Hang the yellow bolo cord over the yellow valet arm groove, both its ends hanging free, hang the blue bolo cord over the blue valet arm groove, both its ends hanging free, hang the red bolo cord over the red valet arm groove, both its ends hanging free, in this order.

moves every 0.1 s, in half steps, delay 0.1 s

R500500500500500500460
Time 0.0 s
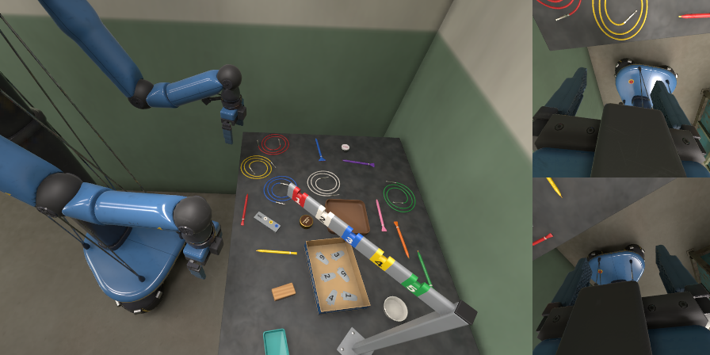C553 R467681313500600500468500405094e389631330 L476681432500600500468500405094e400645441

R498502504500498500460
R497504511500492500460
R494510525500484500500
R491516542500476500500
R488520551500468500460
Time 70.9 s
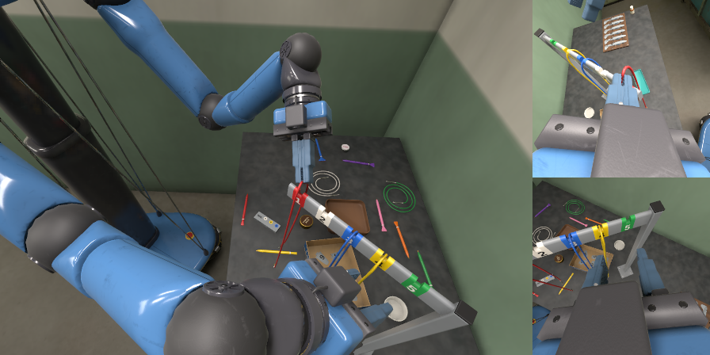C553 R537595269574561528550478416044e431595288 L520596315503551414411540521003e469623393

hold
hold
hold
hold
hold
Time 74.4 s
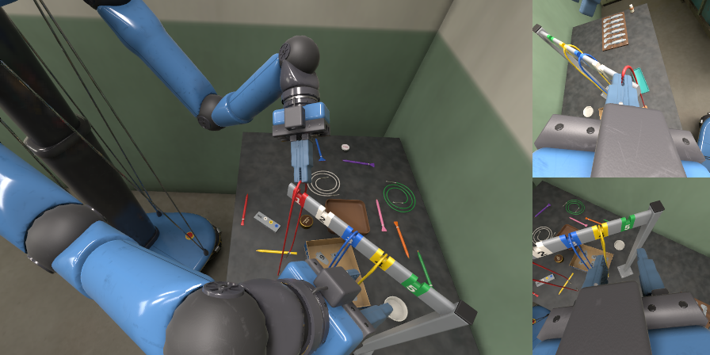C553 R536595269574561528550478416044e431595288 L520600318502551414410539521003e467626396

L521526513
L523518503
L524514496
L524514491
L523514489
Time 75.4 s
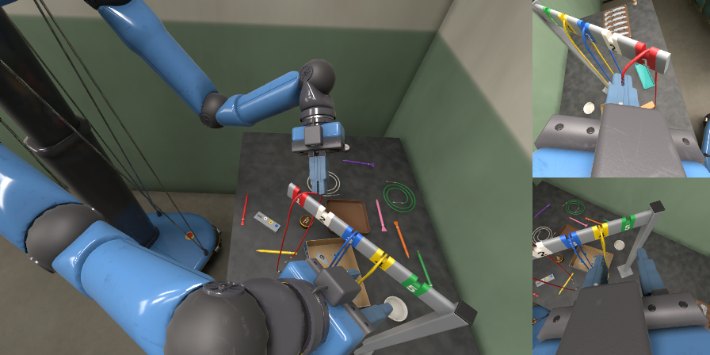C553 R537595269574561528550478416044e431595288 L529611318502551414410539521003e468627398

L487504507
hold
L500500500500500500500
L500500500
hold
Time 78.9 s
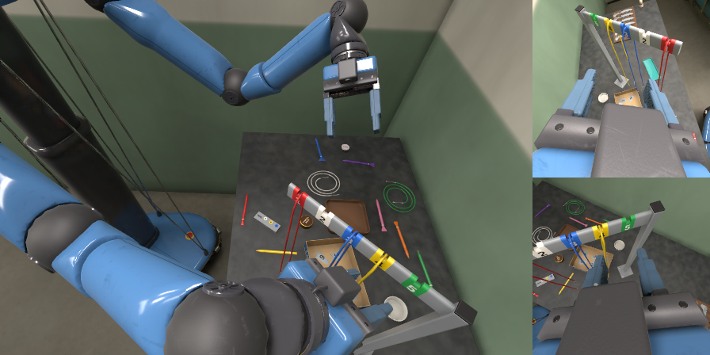C553 R537595269574561528550478416044e431595288 L544589338502551414410539520070e484612405

hold
hold
hold
hold
hold
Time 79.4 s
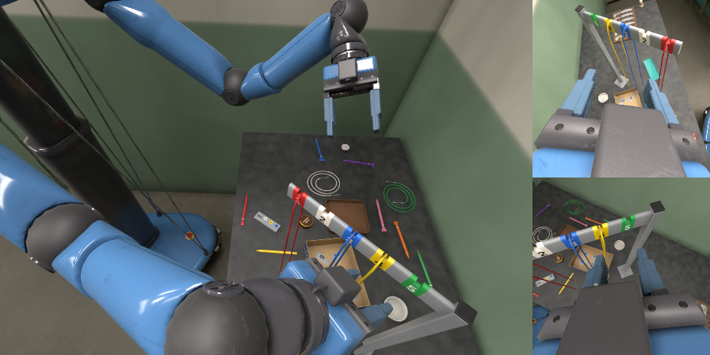C553 R537595269574561528550478416044e431595288 L544589338502551414410539520070e484612405

hold
hold
hold
hold
hold
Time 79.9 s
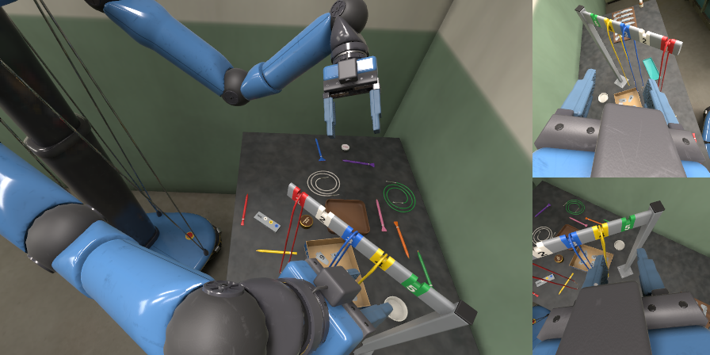C553 R537595269574561528550478416044e431595288 L544589338502551414410539520070e484612405

hold
hold
hold
hold
hold
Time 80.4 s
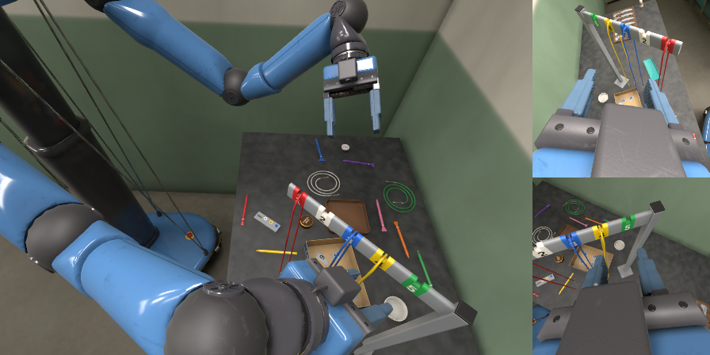C553 R537595269574561528550478416044e431595288 L544589338502551414410539520070e484612405

done
